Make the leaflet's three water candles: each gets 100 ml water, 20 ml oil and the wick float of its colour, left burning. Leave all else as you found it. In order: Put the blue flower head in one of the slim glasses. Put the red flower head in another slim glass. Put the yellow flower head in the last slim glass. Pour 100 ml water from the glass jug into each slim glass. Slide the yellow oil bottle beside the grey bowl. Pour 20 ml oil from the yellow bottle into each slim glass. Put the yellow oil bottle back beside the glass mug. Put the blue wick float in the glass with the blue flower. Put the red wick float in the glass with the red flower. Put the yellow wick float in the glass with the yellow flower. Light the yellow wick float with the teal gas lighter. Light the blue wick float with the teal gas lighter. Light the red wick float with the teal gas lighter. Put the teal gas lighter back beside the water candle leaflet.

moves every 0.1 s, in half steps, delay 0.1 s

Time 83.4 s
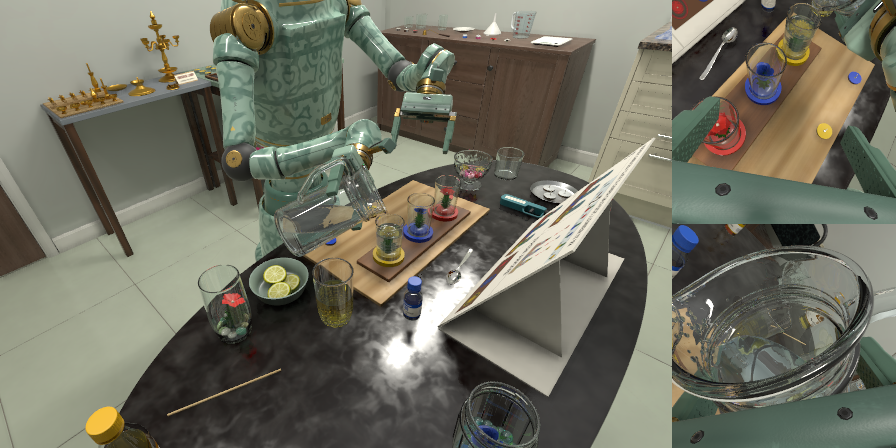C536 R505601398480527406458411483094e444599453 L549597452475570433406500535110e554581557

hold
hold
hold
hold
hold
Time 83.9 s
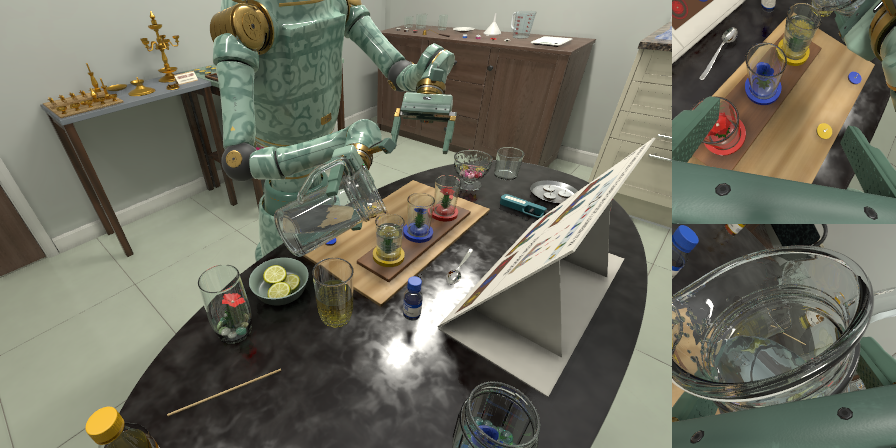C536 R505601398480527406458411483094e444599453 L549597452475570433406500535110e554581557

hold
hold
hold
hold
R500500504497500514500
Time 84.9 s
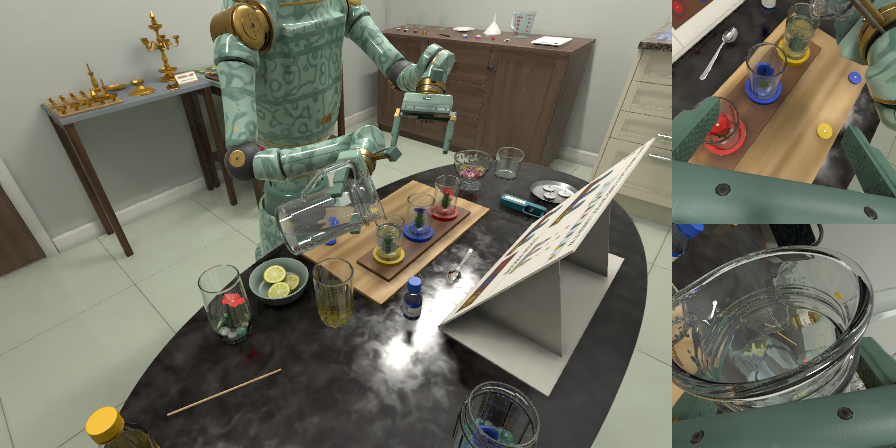C536 R506603398477524406469406484094e446599453 L549597452475570433406500535110e554581557

hold
hold
R497494503498500496500
R494492502500500489500
R494488502500500489500
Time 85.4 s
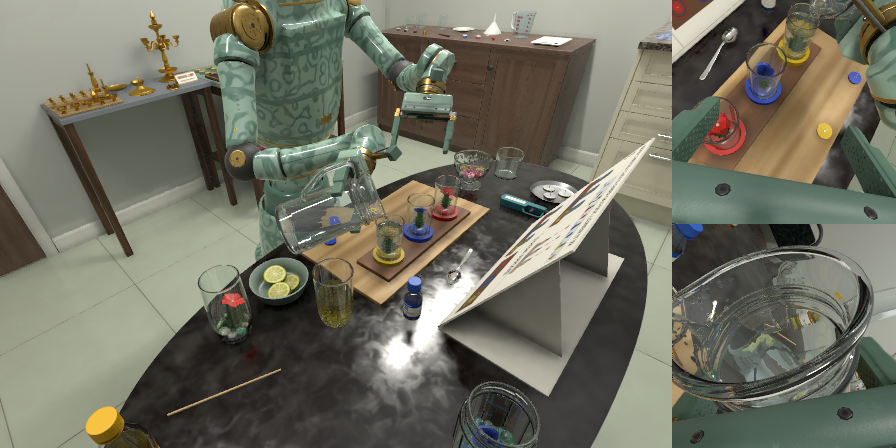C536 R506602398478524406467407484094e446599453 L549597452475570433406500535110e554581557

R494484502501500491500
R497486503498500496500
hold
hold
hold
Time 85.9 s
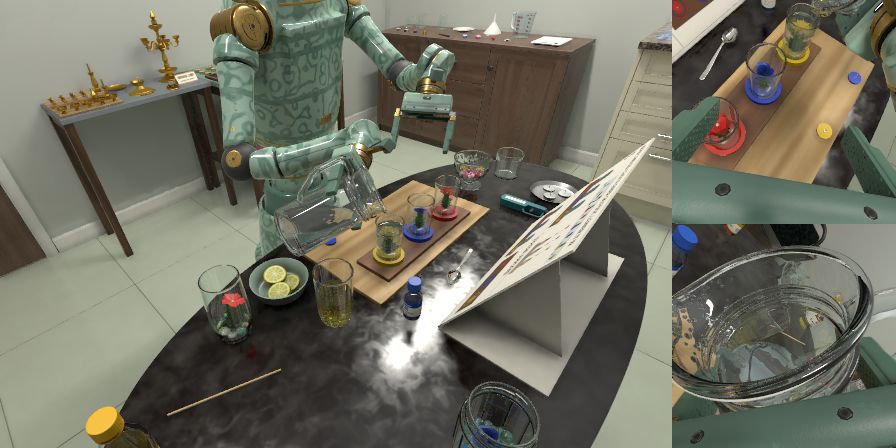C536 R505601398480526406458411484094e444599453 L549597452475570433406500535110e554581557

hold
hold
hold
hold
hold
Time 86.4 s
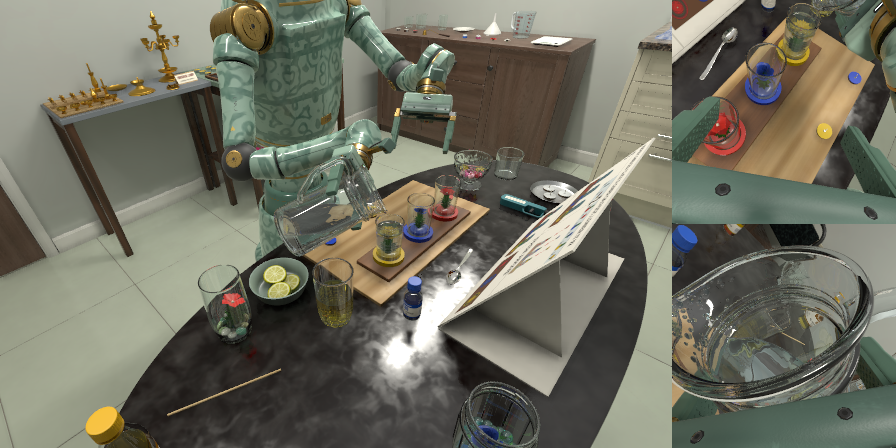C536 R505601398480526406458411484094e444599453 L549597452475570433406500535110e554581557

hold
hold
hold
hold
hold
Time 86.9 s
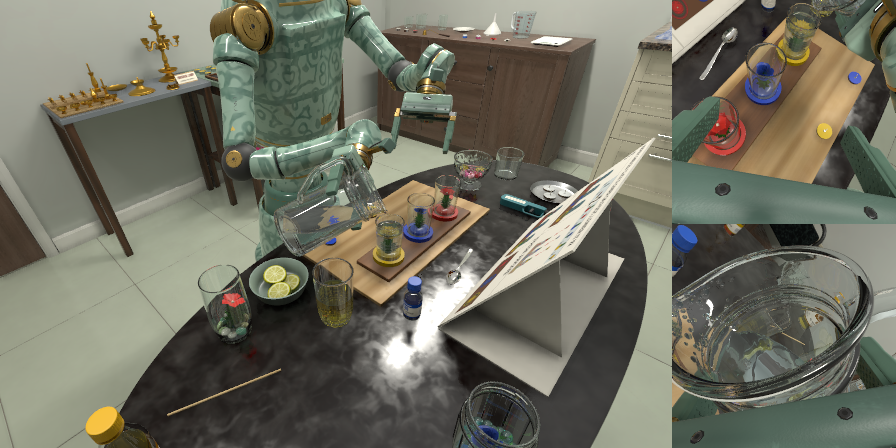C536 R505601398480526406458411484094e444599453 L549597452475570433406500535110e554581557

R499494503499500503500
hold
hold
hold
hold
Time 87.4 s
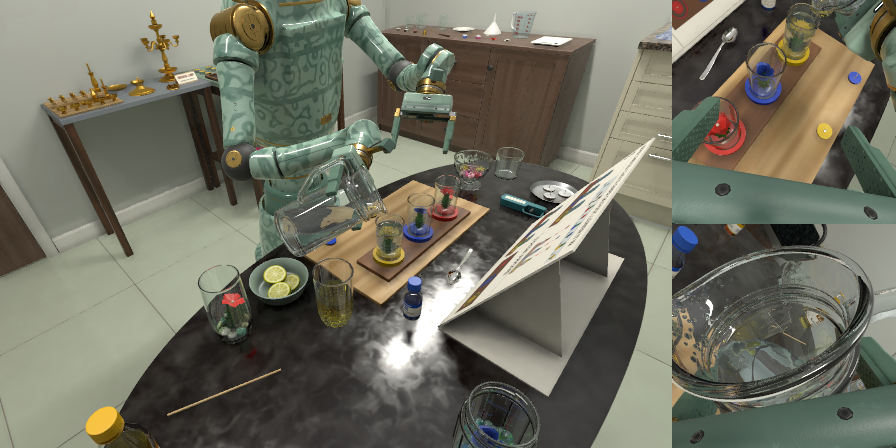C536 R505601398480527406457411484094e444599453 L549597452475570433406500535110e554581557

hold
hold
hold
hold
hold
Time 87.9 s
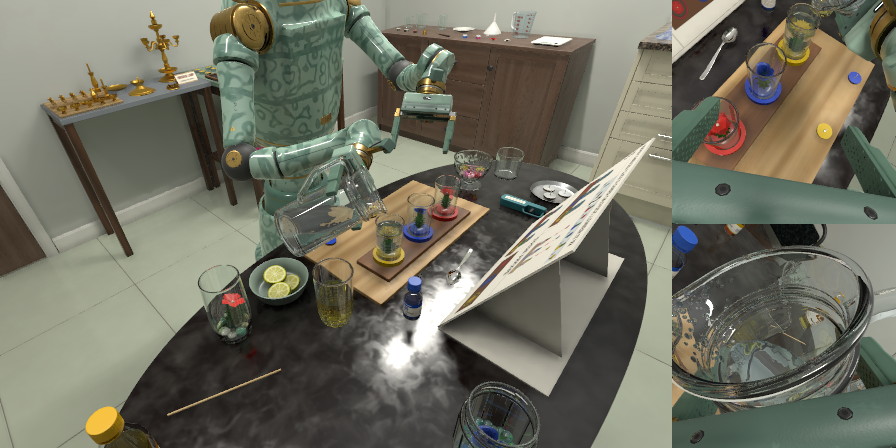C536 R505601398480527406457411484094e444599453 L549597452475570433406500535110e554581557

hold
hold
hold
hold
hold
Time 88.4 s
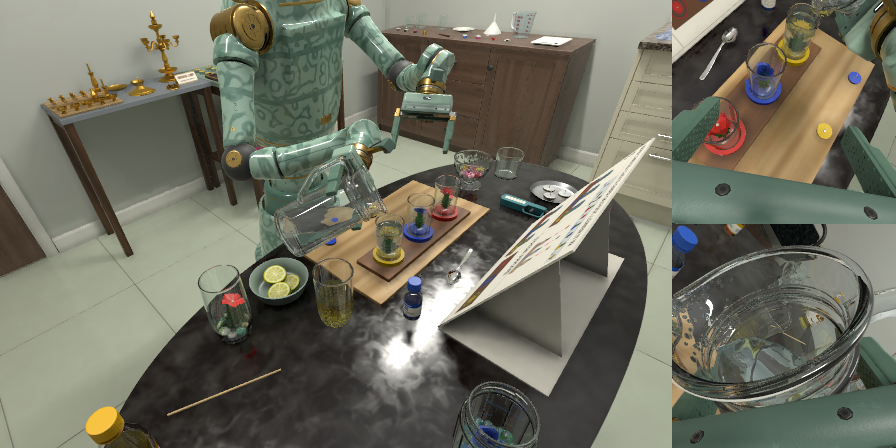C536 R505601398480527406457411484094e444599453 L549597452475570433406500535110e554581557

hold
hold
hold
hold
hold
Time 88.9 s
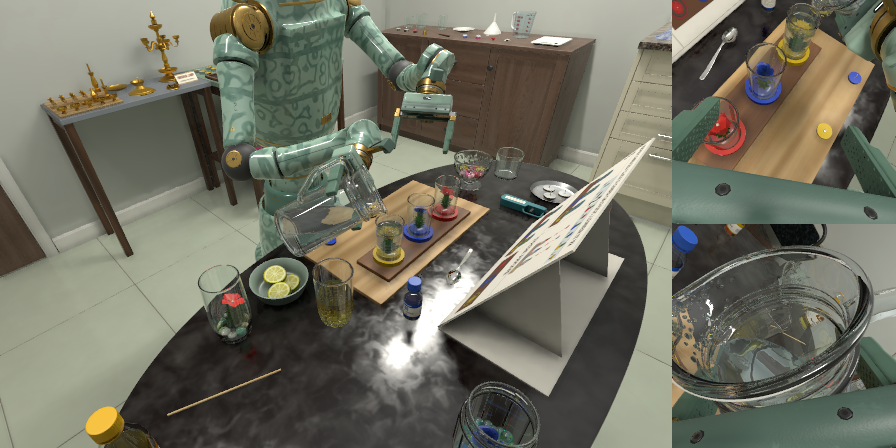C536 R505601398480527406457411484094e444599453 L549597452475570433406500535110e554581557

hold
hold
hold
hold
hold
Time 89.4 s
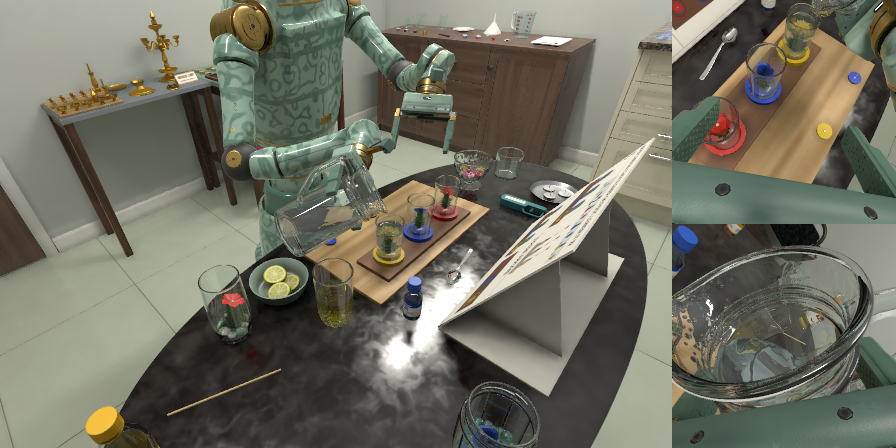C536 R505601398480527406457411484094e444599453 L549597452475570433406500535110e554581557

hold
hold
hold
hold
hold
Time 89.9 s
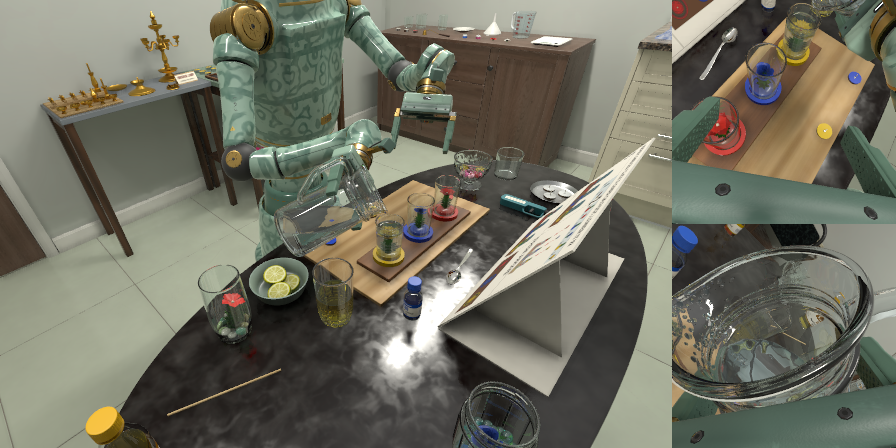C536 R505601398480527406457411484094e444599453 L549597452475570433406500535110e554581557

hold
hold
hold
hold
hold
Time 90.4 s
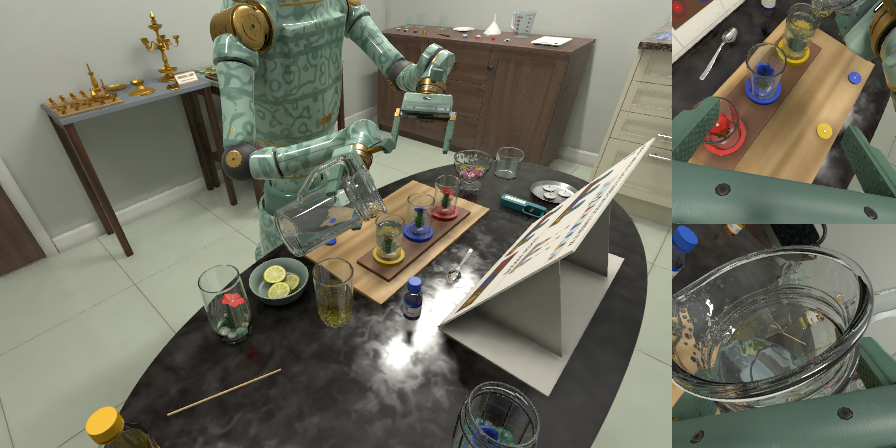C536 R505601398480527406457411484094e444599453 L549597452475570433406500535110e554581557

hold
hold
hold
hold
hold
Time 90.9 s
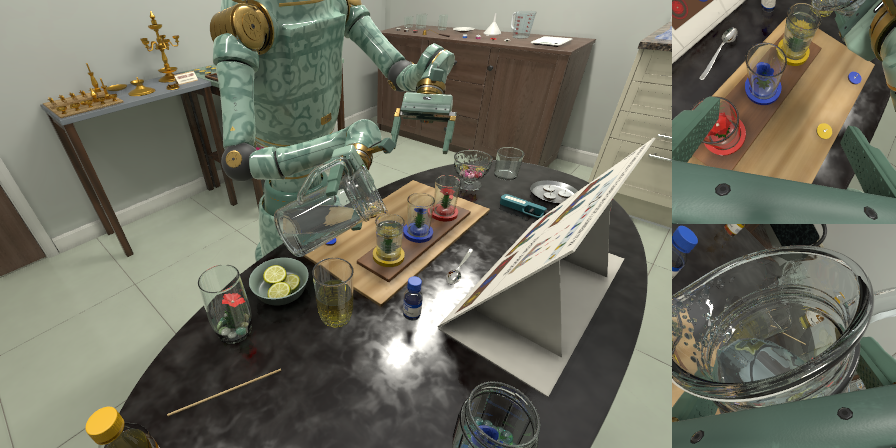C536 R505601398480527406457411484094e444599453 L549597452475570433406500535110e554581557

R504474509 L513496521
R512460519 L530496539
R534466538 L549494559
R549482555499500503500 L562494574
R557492563498498501500 L563492577
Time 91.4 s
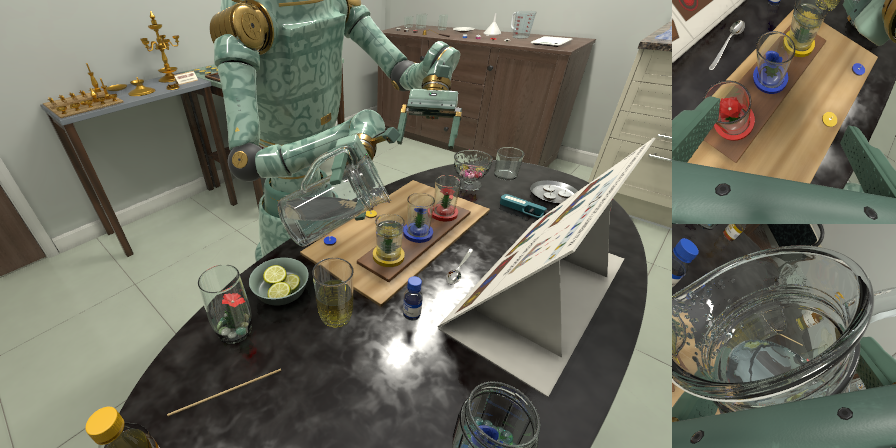C536 R508596401480527406458411484094e449600455 L555597459475570433406500535110e558583563

R557498563498498501500 L559492573
R549514555498500501500 L546494557
R540530544 L529496538
R523538527499498503500 L515498520
R507534512 L503498507
